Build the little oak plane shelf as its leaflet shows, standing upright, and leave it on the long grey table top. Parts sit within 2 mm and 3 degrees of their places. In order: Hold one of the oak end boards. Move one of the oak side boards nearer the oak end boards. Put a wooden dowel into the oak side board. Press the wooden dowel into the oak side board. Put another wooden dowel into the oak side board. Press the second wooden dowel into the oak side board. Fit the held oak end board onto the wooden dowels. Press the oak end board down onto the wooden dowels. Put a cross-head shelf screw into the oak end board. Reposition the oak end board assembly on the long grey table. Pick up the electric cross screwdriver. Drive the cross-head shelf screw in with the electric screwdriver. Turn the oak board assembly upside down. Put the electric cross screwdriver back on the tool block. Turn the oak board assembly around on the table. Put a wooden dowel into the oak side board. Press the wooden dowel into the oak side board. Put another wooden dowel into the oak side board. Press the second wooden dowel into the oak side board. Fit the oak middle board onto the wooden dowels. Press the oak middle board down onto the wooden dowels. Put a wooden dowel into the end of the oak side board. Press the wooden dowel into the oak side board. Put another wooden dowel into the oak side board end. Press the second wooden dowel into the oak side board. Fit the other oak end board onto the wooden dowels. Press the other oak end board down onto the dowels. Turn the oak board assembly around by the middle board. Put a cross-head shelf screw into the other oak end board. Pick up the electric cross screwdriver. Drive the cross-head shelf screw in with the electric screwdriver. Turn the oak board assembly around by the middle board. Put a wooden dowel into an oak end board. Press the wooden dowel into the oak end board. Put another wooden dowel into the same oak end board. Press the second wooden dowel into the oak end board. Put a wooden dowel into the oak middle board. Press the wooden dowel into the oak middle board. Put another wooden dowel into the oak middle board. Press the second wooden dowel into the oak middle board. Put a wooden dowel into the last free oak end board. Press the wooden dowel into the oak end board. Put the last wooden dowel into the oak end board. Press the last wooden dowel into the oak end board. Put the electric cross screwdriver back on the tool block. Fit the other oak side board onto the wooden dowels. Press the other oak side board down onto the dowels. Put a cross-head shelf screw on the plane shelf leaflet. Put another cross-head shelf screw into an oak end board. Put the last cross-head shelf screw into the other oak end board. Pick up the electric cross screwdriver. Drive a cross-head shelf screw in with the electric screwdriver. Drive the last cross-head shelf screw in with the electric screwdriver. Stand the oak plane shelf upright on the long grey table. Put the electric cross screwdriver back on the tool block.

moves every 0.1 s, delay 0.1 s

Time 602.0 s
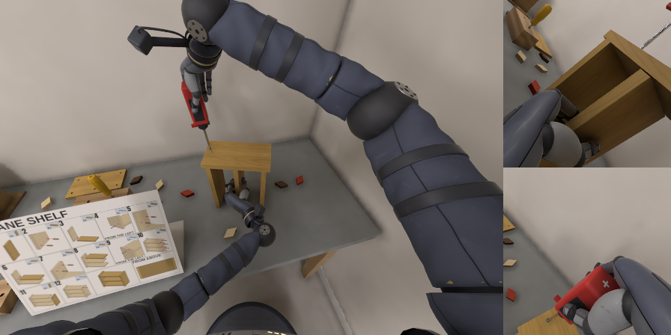C547 R465557360497600504449495586032t533529622i522578625m505573624r488565620l473573609e552538315 L487632356509500600600501491010t514468624i516444626m504443625r488443621l471444610e449631257 E500547

Lt503472489m500504498
Lt503473489i504519492
hold
Lt503474490i500516494
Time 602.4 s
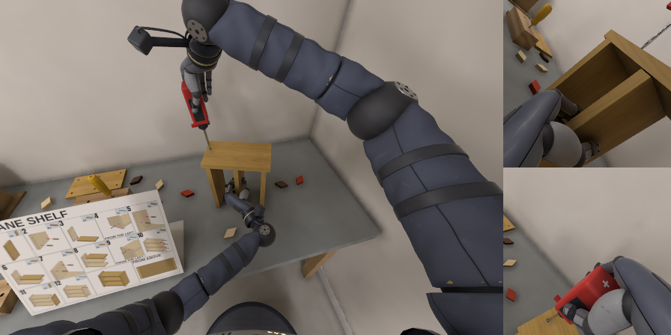C547 R465557360497600504449495586032t533529622i522577625m505573624r488565620l473573609e552538315 L487632356509500600600501491010t515469625i525444626m503443625r487443621l471444609e449631257 E500547

Lt502473490i493509497m501503499r500501500
Li493510496
Li497514495l501503500
R501510501 Lt503475491i498515494r500502499l502503499
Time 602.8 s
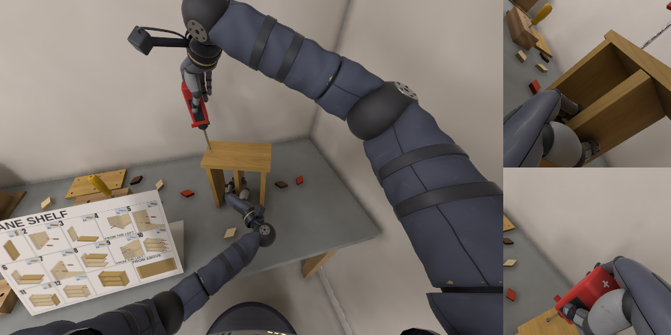C547 R465557360497600504449495586032t533529622i522578625m505573624r488565620l473573609e552538315 L487632356509500600600501491011t515468624i523442627m504442625r487442622l470443610e449631257 E500547

R502511501 Ll502504499
R502512501 Lt503476491l502504499
R502513501 Ll502503499
R502514502
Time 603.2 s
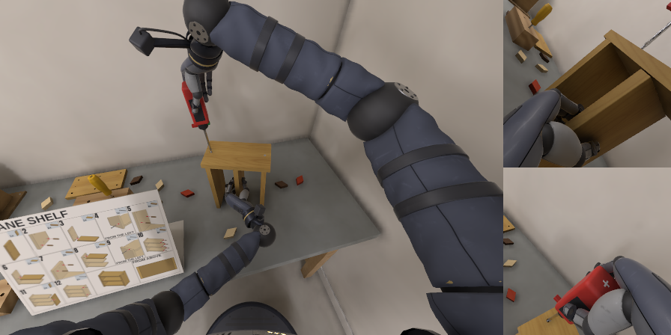C547 R465558360497600504449495586032t533529622i522578625m505573624r488565620l473573609e552539316 L487632356509500600600501491011t515468625i523443627m504442625r487442621l471444610e449631257 E500547

R503515502 Lt503474490i497515494m500505498
R503516502
R503517502
R502518502 Lt504473489i498516493l503503499
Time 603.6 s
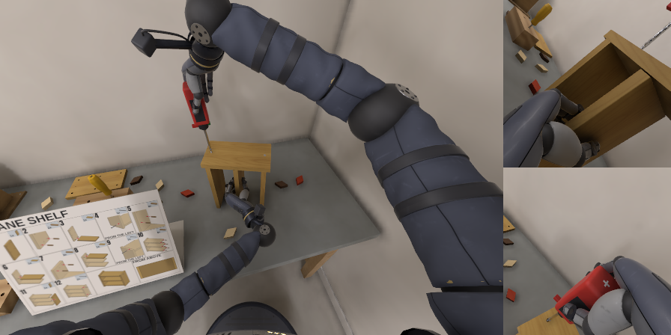C547 R466558360496600504449495586032t533529622i523578625m505573624r488565620l473573609e553539316 L487632357509500600600501491011t515468625i522443626m504442625r487442621l471443610e449631257 E500547

R502519503
R502519503
R503520503 Lt504472489i497517493
R503521503 Lt504471488i497518493l502503499
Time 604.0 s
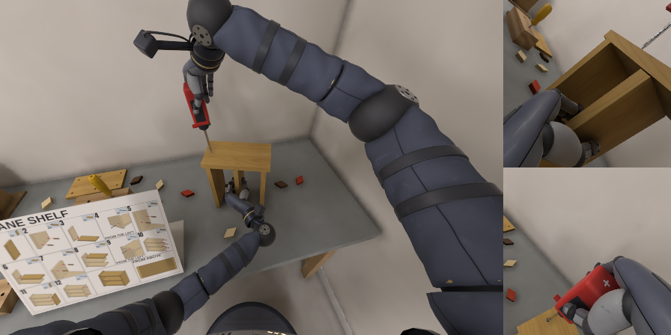C547 R466558360496600504449494586031t534529622i522578625m505573624r488565620l473573609e553540316 L487632357509500600600501491010t515468624i523443626m504442625r487442621l472443610e449631257 E500547

R503522503
R502523503 L500501501t505471488i498519492
R502524504
R503524504 Lt505473489l501502499
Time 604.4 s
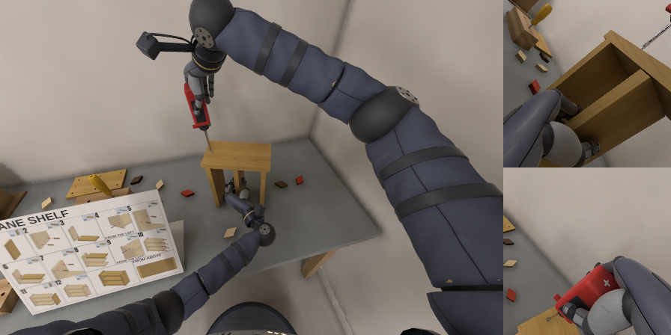C547 R466559360495600504449494586031t534529622i522578625m505573624r488565620l473573609e554540317 L487632357509499600600501491010t515468624i519443626m504442625r487442621l472443610e449631258 E500547

R503525504
R503526504
R503526505
hold
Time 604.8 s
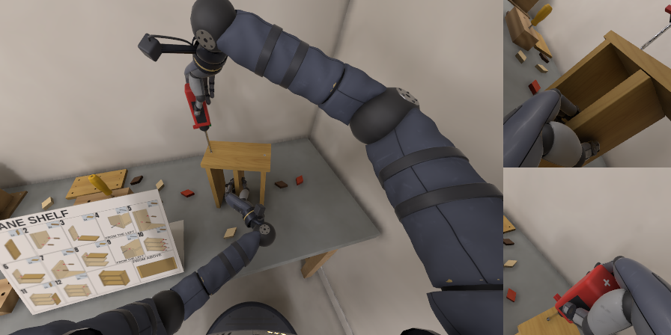C547 R467559360495600504449494586031t535529622i522578625m505573624r488565620l473573609e554541317 L487632357509499600600501491010t515468624i517443626m504442625r487442621l472443609e449631258 E500547

hold
hold
Lt505472489l500501500
hold
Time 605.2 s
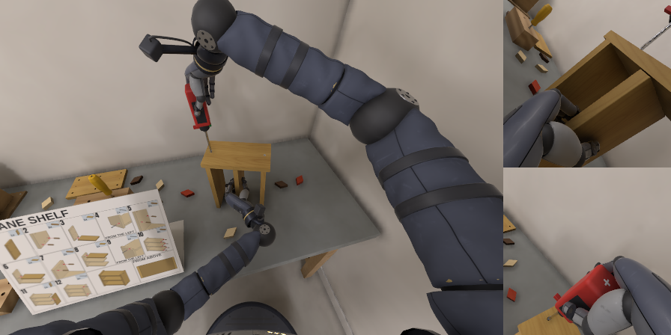C547 R467560360495600504448494585031t535530621i522578625m505573624r488565620l473573609e554541317 L487632357509499600600501491010t515468624i517443626m504442625r487442621l472443609e449631258 E500547

hold
Li503519492l500502499
hold
R502523504 Lt504473489i500518493
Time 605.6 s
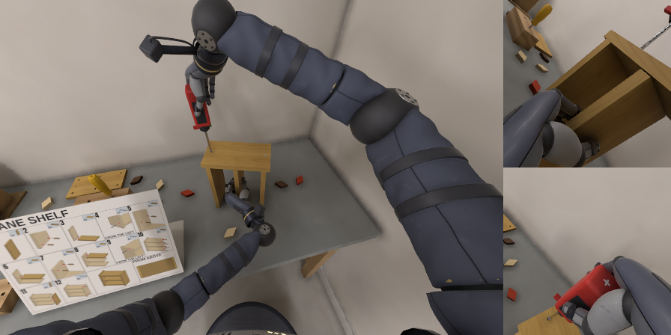C547 R467560360495600504448494585031t535530621i522578625m505574624r488565620l473573609e554541317 L487632357509500600600501491010t515468625i522443626m504442625r487442621l472443609e449631258 E500547

Li496514494r500501500
hold
Lt504474490i498516494
hold
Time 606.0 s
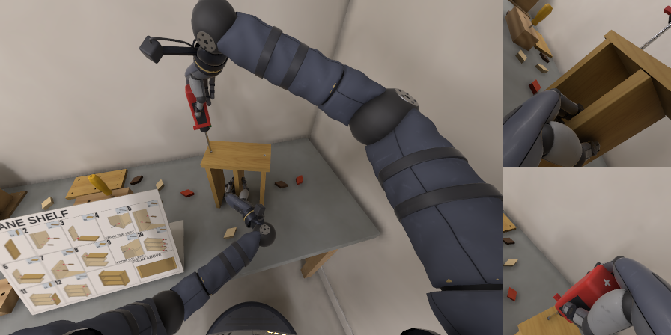C547 R467560360495600504448494585031t534529622i523578625m505574624r488565620l473573609e554541317 L487632357509500600600500491010t515468624i522443626m504442625r487442622l471443609e449631258 E500547

Lt504473489i498517493r501503499
hold
hold
hold
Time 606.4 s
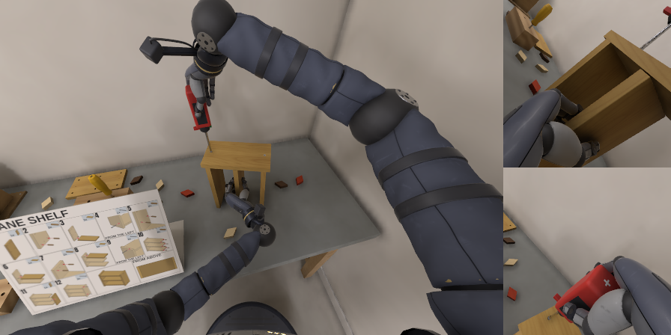C547 R467561360496600504448495585031t534529622i523578625m505574624r488565620l473573609e554541317 L487632357509500600600501491010t515468624i521443626m504442625r487442622l471443609e449631258 E500547

hold
R502521504
hold
hold
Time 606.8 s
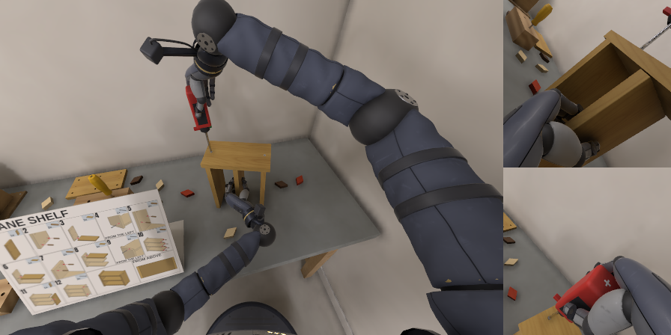C547 R467561360496600503448495585032t533529622i523578625m505575624r488565620l473573609e554541317 L487632357509500600600501491010t515468624i521443626m504442625r487442622l471443609e449631258 E500547

R502521504
Lt505473490r500502499l502502500
hold
hold
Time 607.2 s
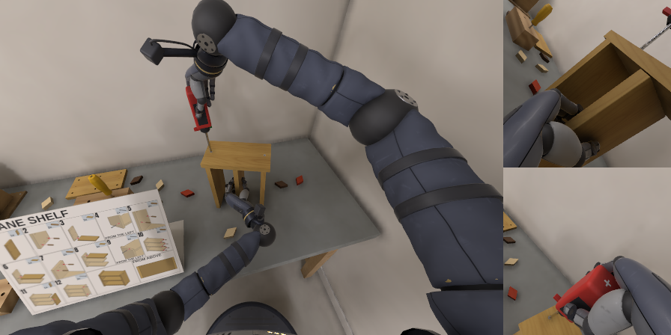C547 R467561360496600503448495585032t533529622i523578625m505575624r488565620l473573609e555542317 L487632357509500600600500491010t515468625i522443626m504442625r487442621l472443610e449631258 E500547

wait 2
Lt505475490r500501500
R502521505
Lt505476491
R502522505 Lt505475490r500502499
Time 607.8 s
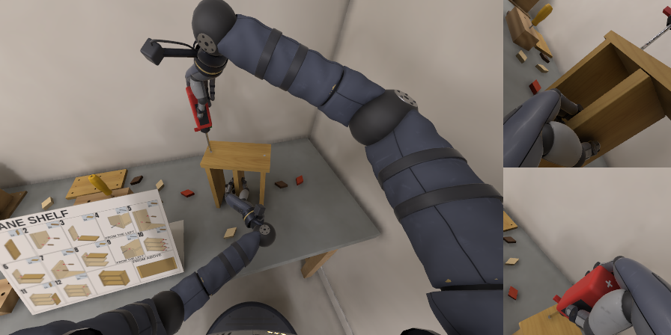C547 R467561360496600503448495585034t529529622i524578625m505577625r488565620l473573609e554542317 L487632357509500600600501491010t515468625i522443626m504442625r487442622l472443610e449632258 E500547

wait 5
Rt497546472
hold
hold
hold
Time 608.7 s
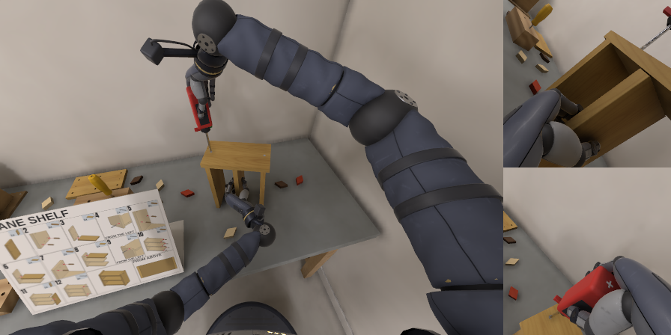C547 R467561360495600503448495585034t527529622i523578625m505577625r488565620l473573609e555542317 L487632357509500600600501491010t515468625i522443626m504442625r487442621l472443610e449632258 E500547

hold
hold
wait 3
R501512502
R500504500
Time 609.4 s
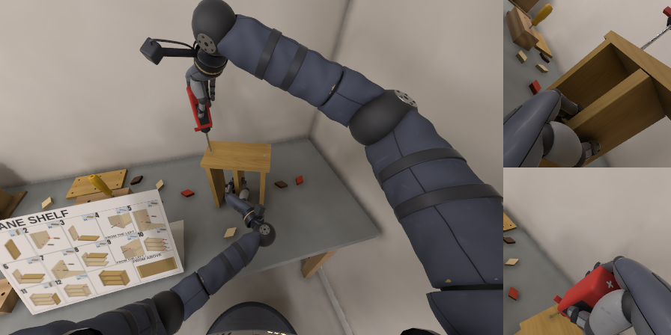C547 R467561360495600503449495586034t526529622i523578625m505577625r488565620l473573609e554542317 L487632357509500600600501491010t515468625i522443626m504442625r487442621l472443610e449632258 E500547

R500502501 Lt505474490i498518493l500502499
hold
R501503500 Lt505472488i499518492
hold
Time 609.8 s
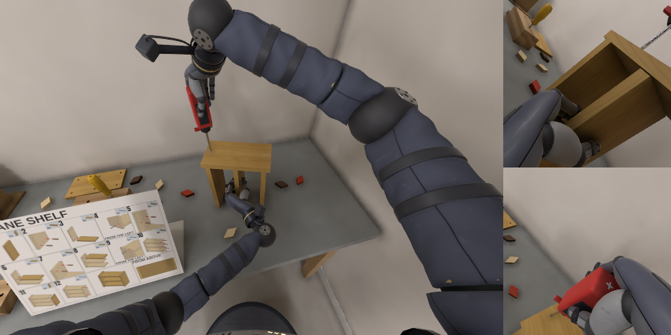C547 R467561359497600502450497586034t525529622i523579625m505578625r488565620l473573609e554541316 L488632356509500600600500491010t515468625i520443626m504442625r487442621l472443609e449631256 E500547

R501500500 Lt506467485i499521490m500507496
R501485500e496487498 Lt508452471i496530484m501512494r501504499l500503499
R503470501e496479496 Lt510446461i497535479m501514492r501506498
R517468506500502499500e506481496 Lt510445460i500537478m501516492
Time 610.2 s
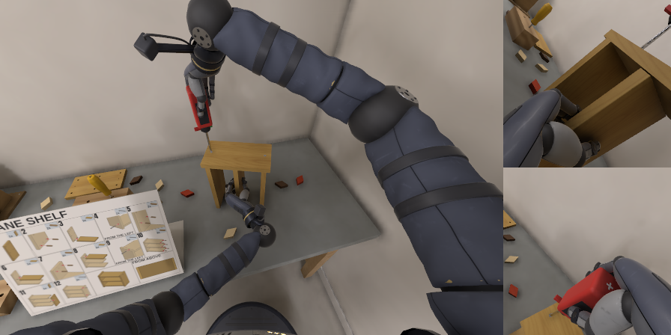C547 R467558359498600502450497587034t525529622i523579625m504578625r488565620l473573609e553539315 L488632356509500600600501491009t515468624i518443626m504443625r487442621l472443609e449631256 E500547

R533478513500503499500 Lt510445460r501506498
R545488518500504500500
R550495520500505500500
R550498520499505500500
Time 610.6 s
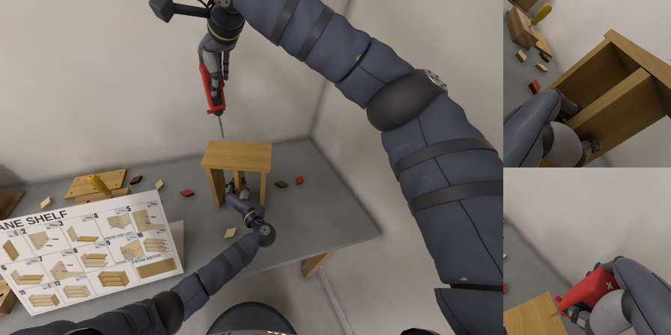C547 R480548364499600502453498588034t525529622i523579625m504578625r488565620l473573609e560534314 L488632356509500600600501491009t516467624i521444626m504443625r488443621l472443609e449631256 E500547

R549497519499505500500
R549497519500505500500e530501495
R549497519500505499500e528500493
R550497519500505499500e525501493
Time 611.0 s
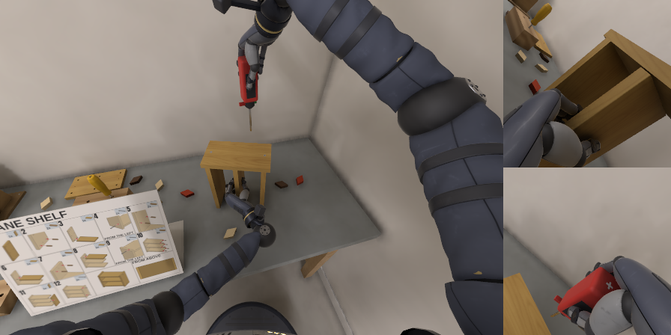C547 R502548373499600501460499592034t525529622i523579625m504578625r488565620l473573609e574536312 L487633356509500600600501491009t516467624i521444626m504443625r488443621l472443609e449631256 E500547

R550498519500505499500e522502494
R549497520500505500500e521502493
R549497520500505500500e518500493
R549497519500505500500e516500494
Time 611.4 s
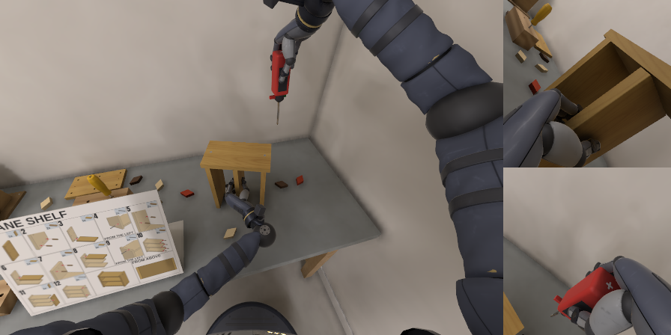C547 R524547381499600501468499595034t525529622i523579625m504578625r488565620l473573609e584536310 L487632356509500600600501491009t516467624i521444626m504443625r488443621l472443609e449631256 E500547

R548497519500505499500e512499495
R542498517500504499500e508497496
R534498513500503500500
R518497507
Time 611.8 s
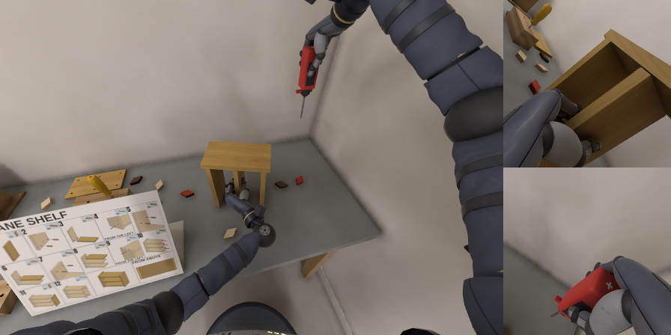C547 R545547390500600500474500597034t525529622i523579625m504578625r488565620l473573609e589536307 L487633356509500600600501491009t516467624i521444626m504443625r488443621l472443609e449631256 E500547

R506498502
hold
R499499499
hold
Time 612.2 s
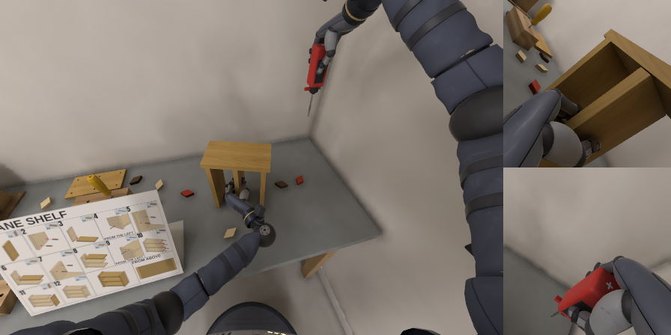C547 R550546392500600500476500597034t525529622i523579625m504578625r488565620l473573609e590536307 L487632356509500600600501491009t516467624i521444626m504443625r488443621l472443609e449631256 E500547

hold
R499499499 Lt508445460
hold
R499499499
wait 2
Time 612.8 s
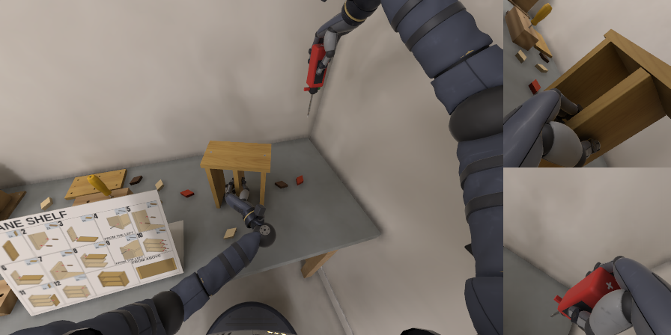C547 R550546392500600500476500597034t525529622i523579625m504578625r488565620l473573609e590536307 L487632356509500600600501491009t516467624i521444626m504443625r488443621l472443609e449631256 E500547

L500496500
L500491500
L500482500500500501500
L500473500501500503500
L500467498502500505500
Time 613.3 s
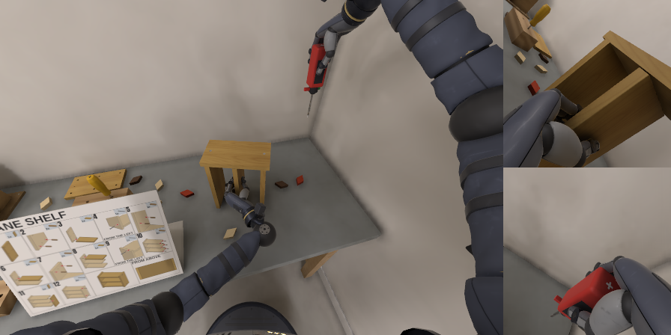C547 R550547391500600500476500597034t525529622i523579625m504578625r488565620l473573609e590536306 L487630356509501600600502491009t515467624i521443626m504443625r488443621l472444609e449631255 E500547

L500463497502500509500e494498508
L500463498503500513500t509446461i497539477
L500466499503500516500
L501470499502499517500
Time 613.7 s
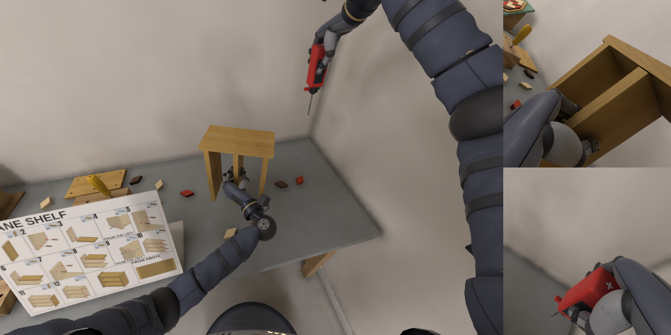C547 R550546391500600500476500597034t525529622i523579625m504578625r488565620l473573609e590536307 L487616356509501600598515491009t515467624i521443626m504443625r488444621l472444609e447631258 E500547

L501472498502499517500
L501479497503499517500
L502485497503499517500e489496509
L502492498502499517500e489496509
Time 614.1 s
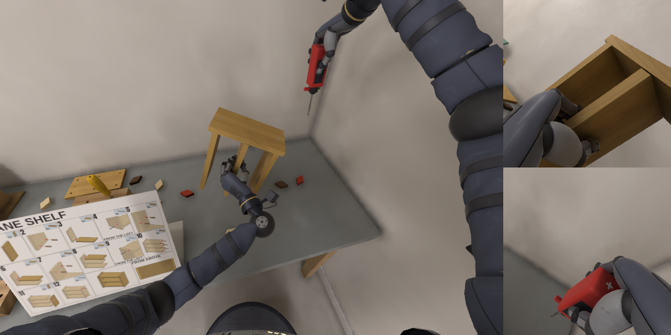C547 R550546391500600500476500597034t525529622i523579625m504578625r488565620l473573609e590536306 L488606356507501600591541493009t515467624i521443626m504443625r488444621l472444609e443630261 E500547

L501496499502498517500
L501497499502498517500
L502496498502498517500t510444460i497536478m501514493l501502500
L503497497501498517500
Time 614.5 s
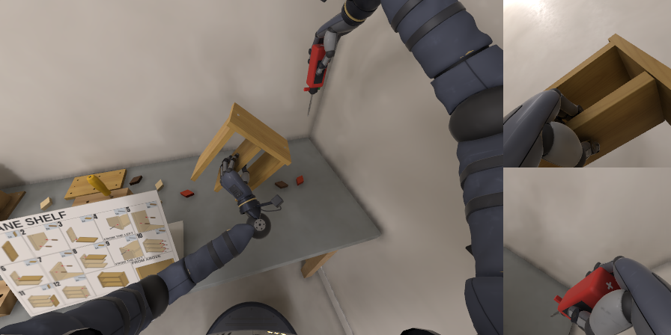C547 R550547391500600500476500597034t525529622i523579625m504578625r488565620l473573609e590536306 L488605356505501600577564496009t514469624i521446626m504445624r488444621l472444609e439629264 E500547

L502497497501498517500i497533480m501512494
L502496498501498517500
L502496498501498516500i497529481m501510494l501504499e489496506
L502497498501498516500
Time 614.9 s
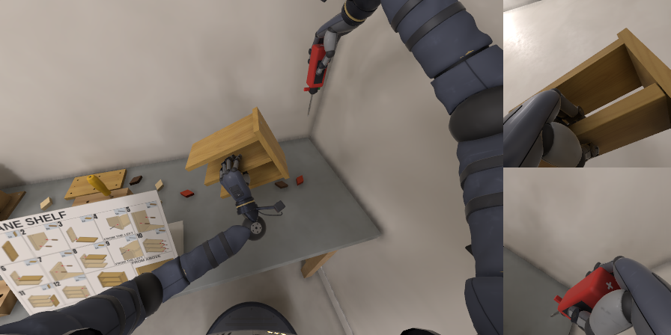C547 R550547391500600500476500597034t525529622i523579625m504578625r488565620l473573609e590536306 L490605356501501600557582498009t512472624i521449625m504446624r488444621l472443610e435628265 E500547

L502497498501498516500t514440459i497528482m500510495
L503497497501498517500
L503496497500498517500
L502496498500498516500
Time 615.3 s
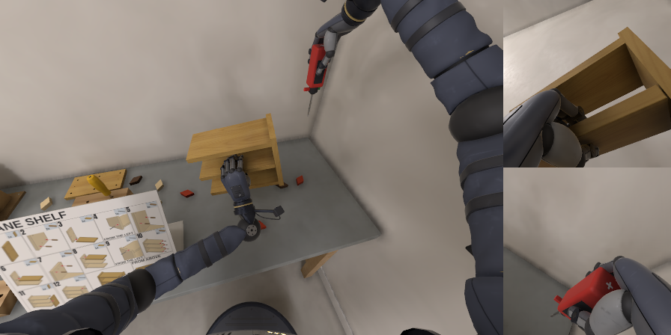C547 R550547391500600500476500597034t525529622i523579625m504578625r488565620l473573609e590536306 L491605355498501600533594500009t512473624i521450625m504446624r488444621l472443610e430627267 E500547

L502496498500498516500
L502496498500498516500e488496504
L503497497500498516500t515439458m501509495l500504499e488495505
L503497498500498517500
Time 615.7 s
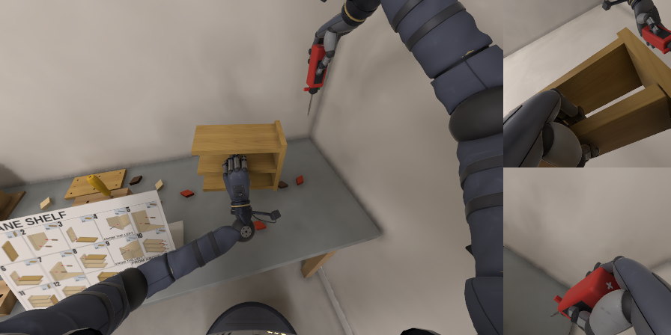C547 R550547391500600500476500597034t525529622i523579625m504578625r488565620l473573609e590536306 L492604355494501600507600499009t512473624i521450625m503447624r488444621l472443610e426625267 E500547

L503497498499498517500
L502496498499498516500
L502496497499498516500
L502496497499498517500
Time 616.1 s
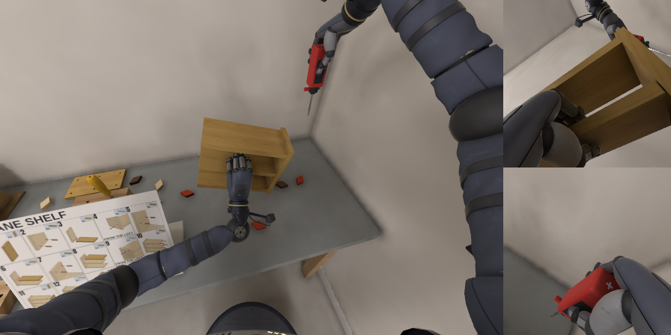C547 R550546391500600500476500597034t525529622i523579625m504578625r488565620l473573609e590536306 L493605355491501600481598497009t514473624i521450625m503447624r488445621l472444609e421624268 E500547

L501496498499498516500
L501496498499499513500
L501497498500499511500e493496503
L501497498500499507500
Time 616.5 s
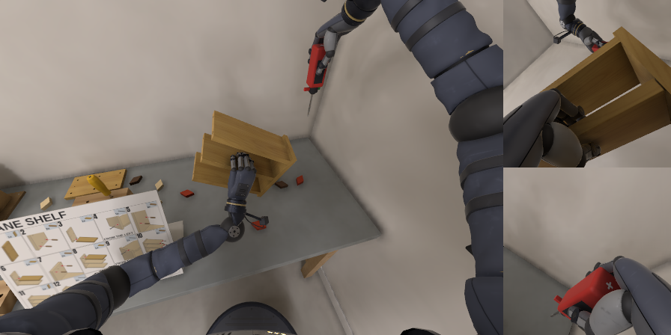C547 R550546391500600500476500597034t525529622i523579625m504578625r488565620l473573609e590536306 L494604355488501599457590494009t514473624i521449625m503447624r488445621l472445609e417623267 E500547

L501496498500500504500t513439457m502508496r500503499l499503499
L500496498
hold
hold
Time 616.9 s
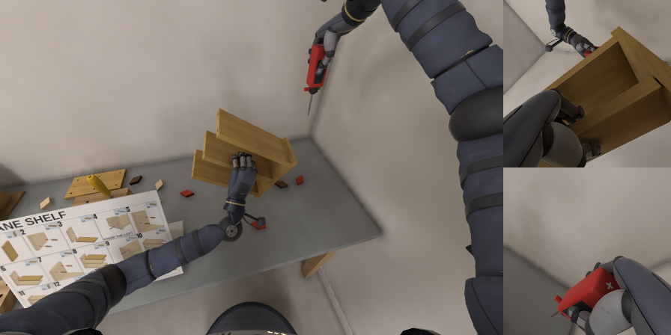C547 R550546391500600500476500597034t525529622i523579625m504578625r488565620l473573609e590536306 L494604355487501599450586493009t516472624i522448625m505447624r488445621l471446609e415622268 E500547

hold
Li497530481r500503499l501502500
L500496498e509510486
Le517518473
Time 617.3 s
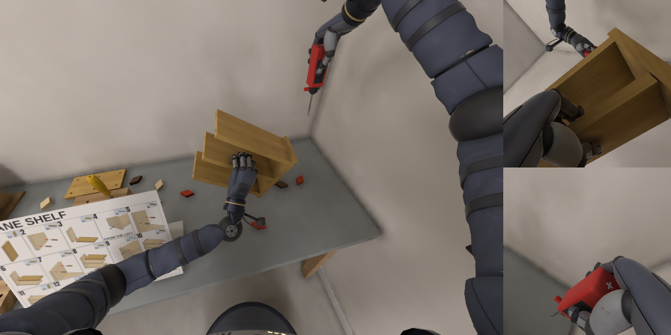C547 R550546391500600500476500597034t525529622i523579625m504578625r488565620l473573609e590536306 L494605355487501599450586493009t516472624i521448625m505446624r488446621l471446609e415622268 E500547

Ll501503499e521518470
Le522515472
Le523513474
Le525512475
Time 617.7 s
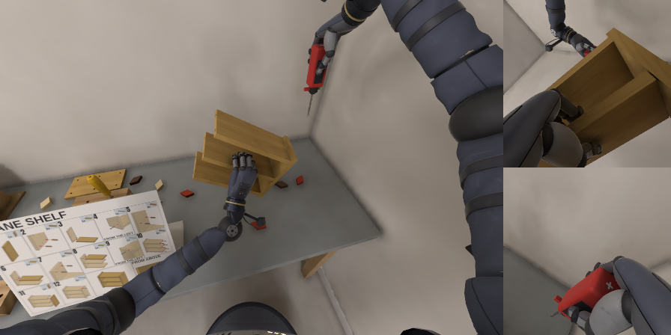C547 R549546391500600500476500597034t525529622i523579625m504578625r488565620l473573609e590536306 L494605355487501599450586493009t517471624i521448625m505446624r487446621l472447609e424629256 E500547

Le525510477
Le518505485
hold
L499496498
